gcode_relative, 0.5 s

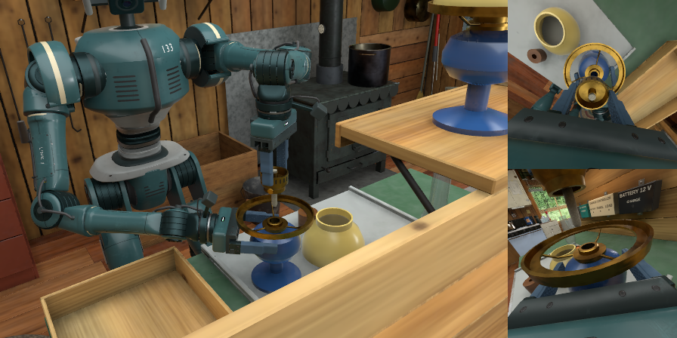R 558 60 128, 63 78 -9, 78 -63 0, 104. L 559 69 268, -1 -1 -100, 46 -89 1, 55. Base. Camera 1185 -395 642, -76 50 -42, 57 82 -4

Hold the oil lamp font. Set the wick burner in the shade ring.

T1 G91 G1 X0.0 Y0.0 Z0.0 A0.0 B0.0 C0.0 S94.4
T2 G91 G1 X3.6 Y-6.5 Z-13.4 A0.1 B-0.3 C0.9 S45.8
